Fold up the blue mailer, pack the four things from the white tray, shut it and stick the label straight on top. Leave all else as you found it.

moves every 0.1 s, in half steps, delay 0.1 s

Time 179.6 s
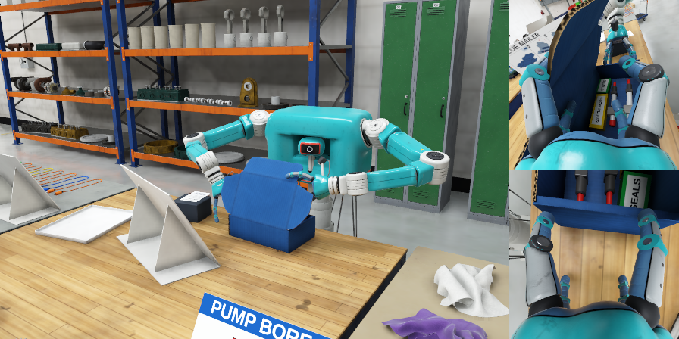C516 R478656649545583469412537471126t500428623i576500622m500572623r427500623e436611736 L530623609407516532521454586094t500552623i553500623m500444623r448500623e650608613

Ri481500506 L491502496592500463500i489500500m500502500e469474486
Ri480500506 L489490488598500460500m500506501e462472485
L489490488579500467500i496500500e467478488
Ri479500506 L493498493541500483500i501500500
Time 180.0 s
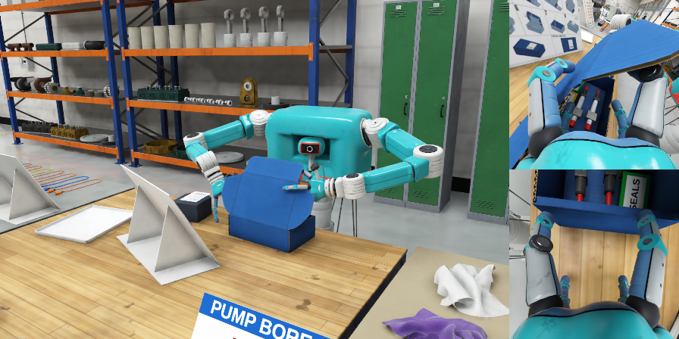C516 R478656649545583468412537471126t500428623i575500622m500572623r427500623e436610736 L528622608411516543501407537094t500552623i542500623m500445623r448500623e644602610

L500512502500500500500i503500500
Ri478500506 L506522509468502515500i505500500
L509524513452502524500i505500500m500501500
Ri478500506 L509522516444502526500i506500500
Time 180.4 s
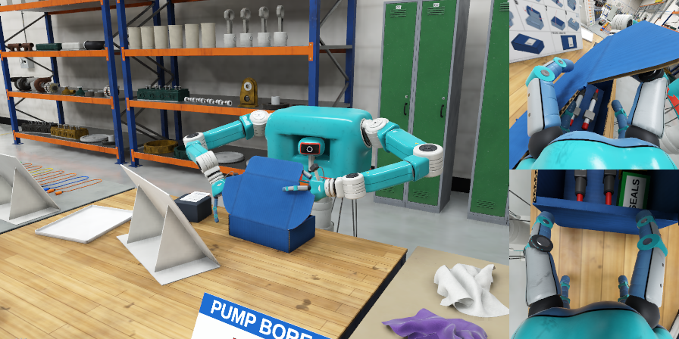C516 R478656649545583468412537471126t500428623i574500622m500572623r427500623e435610736 L529624609411518541503411545092t500552623i546500623m500447623r448500623e644601610

L513514512440504527500i505500500
R505512505i478500506 L516504501436502527500i504500500
Ri478500507 L519498492433500530500i503500500e532524516
L521496492430502529500e530524516
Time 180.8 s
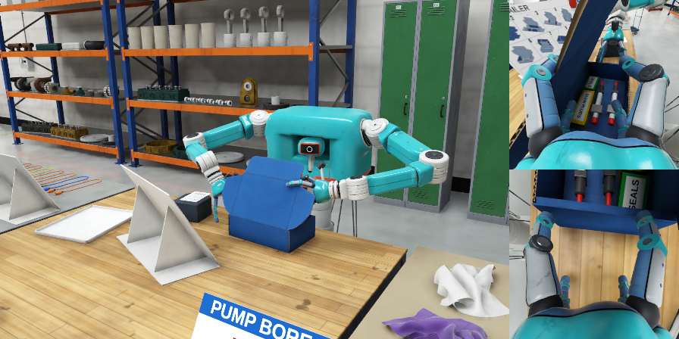C516 R478656649545583468412537471126t500428623i574500622m500572623r427500623e435611736 L532626610407517534518443580091t500552623i553500623m500447623r448500623e650607613

L533484481426504529500e534546526
Ri477500506 L555466458417506535500i498500500e536570537
L555462452431506531500i494500500e528564535
Ri501500500 L530480476466502515500i491500501m500493500e510534518
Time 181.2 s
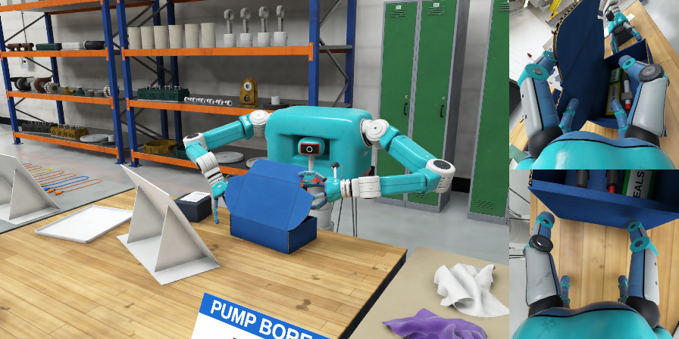C516 R478658650545584470412537471126t500428623i558500628m500572623r427500623e436611736 L541622603405512528528500596085t500552623i559500623m500453623r448500623e657617618

Ri515500496 L507492496i491500501m500492500
Ri518500495 Li491500500m500492500
L500496502498502502500i491500500m500491500
Li491500500m500490499
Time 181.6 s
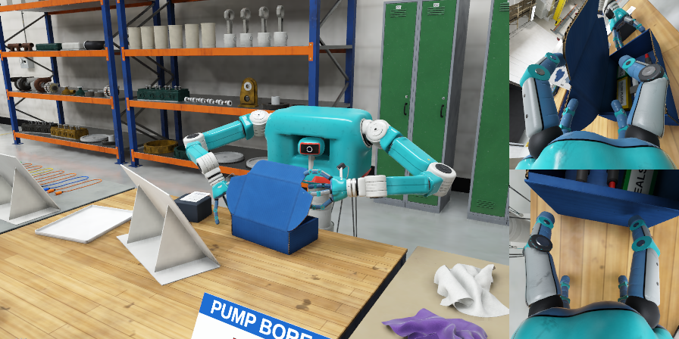C516 R478658650545585472412537472126t500428623i568500625m500572623r427500623e436611735 L543621601404511527528508596086t500552623i555500623m500452623r448500623e658621621

Li491500500m500489499
Li490500500m500489499
Lm500488499
Li490500500m500488499
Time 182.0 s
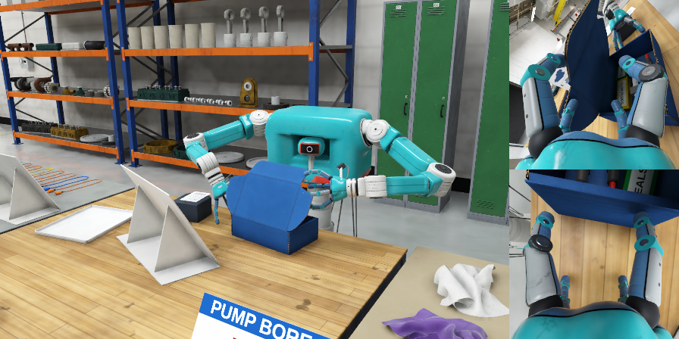C516 R478658650545585472412537472126t500428623i572500624m500573623r427500623e436611735 L543621601404511527528508596087t500552623i554500623m500451623r448500623e658621621

Lm500487499
Li490500500
Li489500500m500486499
Li489500499
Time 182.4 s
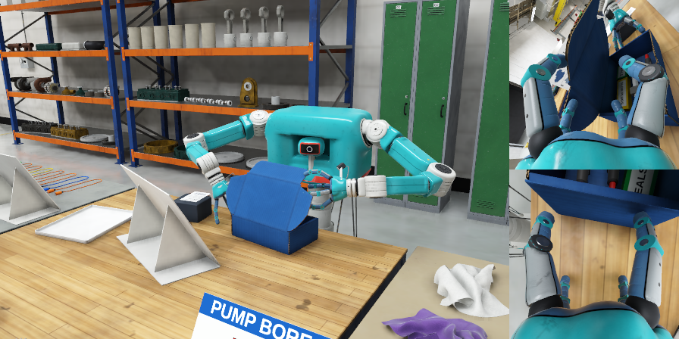C516 R478658650545585472412537472126t500428623i572500624m500573623r427500623e436611735 L543621601404511527528508596088t500552623i553500623m500451623r448500623e658621621

Lm500485498
Lm500485498
Lm500484498
hold
